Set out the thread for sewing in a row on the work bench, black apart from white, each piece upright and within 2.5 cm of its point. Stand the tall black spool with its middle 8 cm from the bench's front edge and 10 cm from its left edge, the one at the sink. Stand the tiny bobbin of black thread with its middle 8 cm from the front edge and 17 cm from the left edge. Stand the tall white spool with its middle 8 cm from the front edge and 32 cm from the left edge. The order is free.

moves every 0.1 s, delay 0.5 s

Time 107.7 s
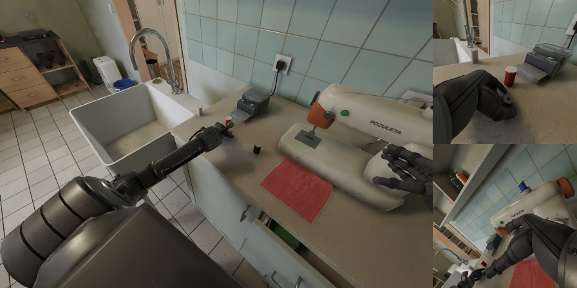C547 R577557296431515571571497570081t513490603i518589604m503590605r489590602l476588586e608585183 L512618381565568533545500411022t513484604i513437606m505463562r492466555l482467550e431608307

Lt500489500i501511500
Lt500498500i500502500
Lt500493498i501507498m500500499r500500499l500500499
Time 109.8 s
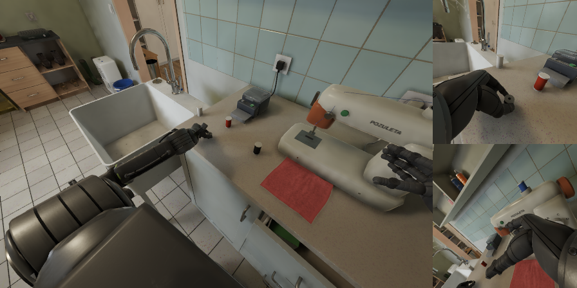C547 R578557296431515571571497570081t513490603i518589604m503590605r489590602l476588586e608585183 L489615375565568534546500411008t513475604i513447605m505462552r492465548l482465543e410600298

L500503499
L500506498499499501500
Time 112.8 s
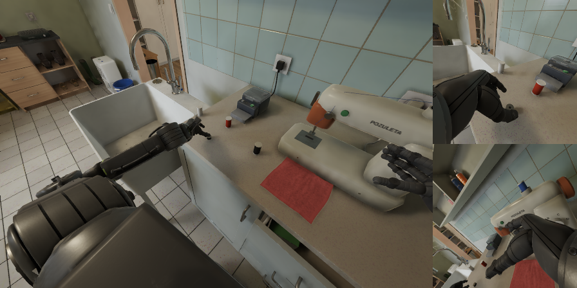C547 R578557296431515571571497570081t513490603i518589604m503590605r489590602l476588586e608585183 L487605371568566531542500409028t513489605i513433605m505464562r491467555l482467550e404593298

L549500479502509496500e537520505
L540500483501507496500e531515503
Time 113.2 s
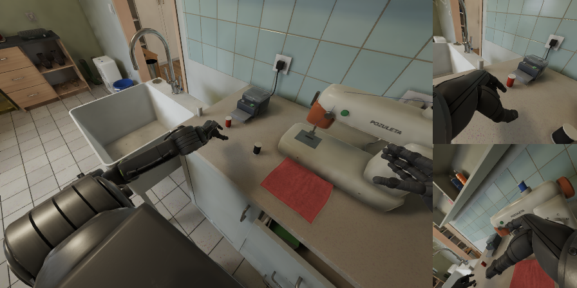C547 R577557296431515571571497570081t513490603i518589604m503590605r489590602l476588586e608585183 L507602363575561524531500405028t513489605i513433605m505464562r491467555l482467550e414600303

L508499495500502499500
hold
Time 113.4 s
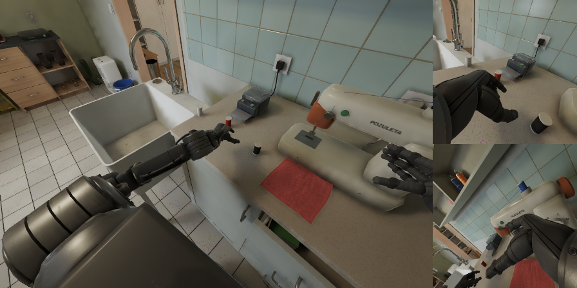C547 R577557296431515571571497570081t513490603i518589604m503590605r489590602l476588586e608585183 L517602359578559521525500403028t513489605i513433605m505464562r491467555l482467550e422605304

hold
L499500500
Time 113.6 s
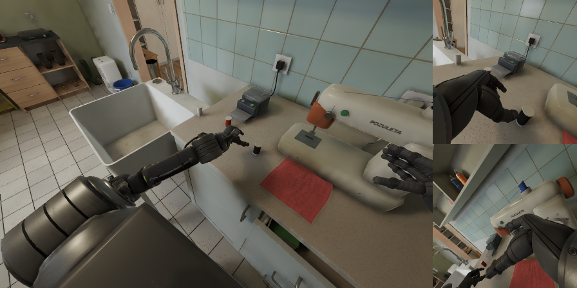C547 R577557296431515571571497570081t513490603i518589604m503590605r489590602l476588586e608585183 L525602356580557517521500402028t513489605i513433605m505464562r491467555l482467550e428608305

L500501500
L504508501
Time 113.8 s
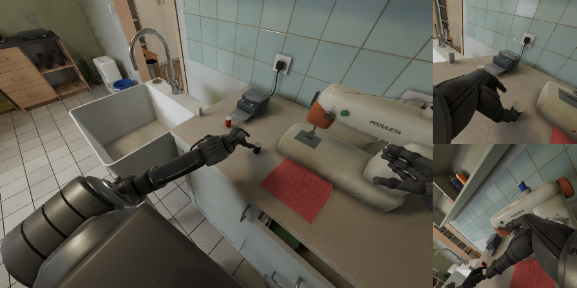C547 R577557296431515571571497570081t513490603i518589604m503590605r489590602l476588586e608585183 L529602354582556516519500402028t513489605i513433605m505464562r491467555l482467550e431609305

L509515501
L513520502
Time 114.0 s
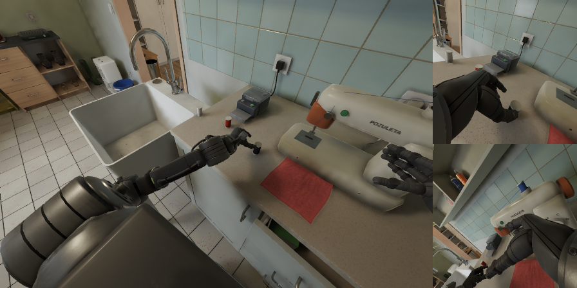C547 R577557296431515571571497570081t513490603i518589604m503590605r489590602l476588586e608585183 L530602354582555515518500402028t513489605i513433605m505464562r491467555l482467550e431609305

L514521502
L513518502
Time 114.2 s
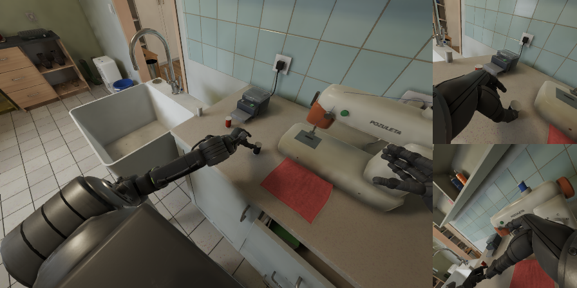C547 R577557296431515571571497570081t513490603i518589604m503590605r489590602l476588586e608585183 L530602354582555515518500402028t513489605i513433605m505464562r491467555l482467550e431609305

L510515501
L505509500
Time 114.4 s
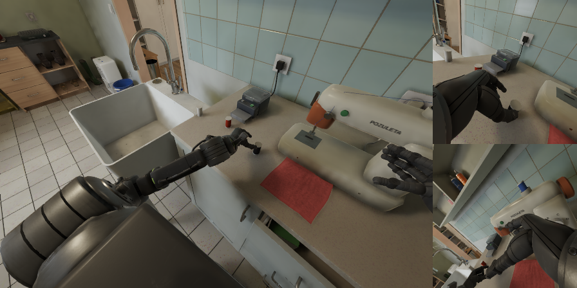C547 R577557296431515571571497570081t513490603i518589604m503590605r489590602l476588586e608585183 L531604354582555515518500402028t513489605i513433605m505464562r491467555l482467550e432610305

hold
hold
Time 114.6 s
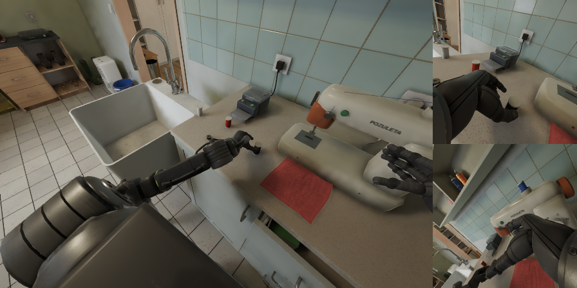C547 R577557296431515571571497570081t513490603i518589604m503590605r489590602l476588586e608585183 L533607355582555515518500402028t513489605i513433605m505464562r491467555l482467550e434611304

hold
L499499500t500497500i500503500
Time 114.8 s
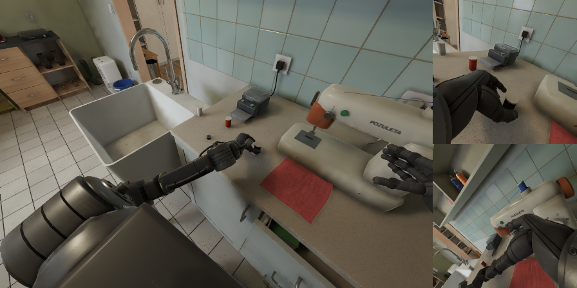C547 R577557296431515571571497570081t513490603i518589604m503590605r489590602l476588586e608585183 L535611355582555515518500402028t513489605i513433605m505464562r491467555l482467550e436613303

L500499501t500491500i500508500
Lt500488500i500512500
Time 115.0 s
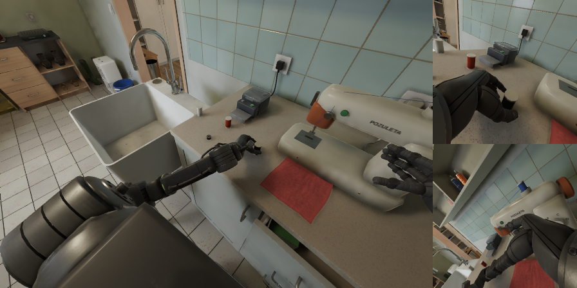C547 R577557296431515571571497570081t513490603i518589604m503590605r489590602l476588586e608585183 L536612355582555515518500402028t513489605i513433605m505464562r491467555l482467550e437613302

Lt499488500i500512500
Lt500498499i500503499
Lt500494498i501507498m500500499r500499499l501500499
